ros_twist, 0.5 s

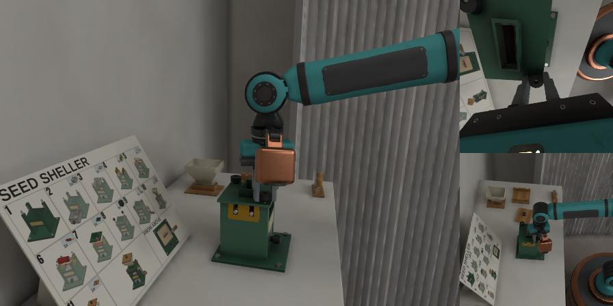R 554 -153 166, 0 0 -100, -100 -1 0, 26. Camera 659 550 446, -4 -97 -25, -100 4 1

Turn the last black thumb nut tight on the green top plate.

twist: {linear: {x: 0.001, y: -0.004, z: 0.000}, angular: {x: 0.01, y: 0.00, z: -2.03}}
gripper: {position: 0.000}
